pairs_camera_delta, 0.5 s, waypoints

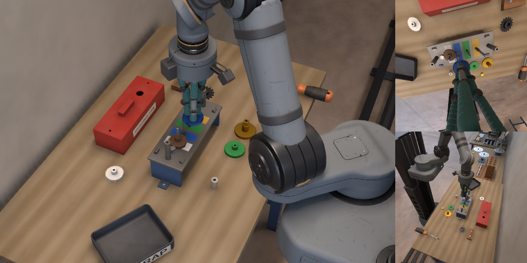R -11 -45 1248, -1 67 75, -8 -74 66, 11. Base. Camera 1059, 0 -67 -74

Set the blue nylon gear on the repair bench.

position x=+61 y=+80 z=+46 rotation rx=-0.1 ry=+0.2 rz=-0.2 grip=-4 | base forward=+0 left=+0 turn_left=+0.0
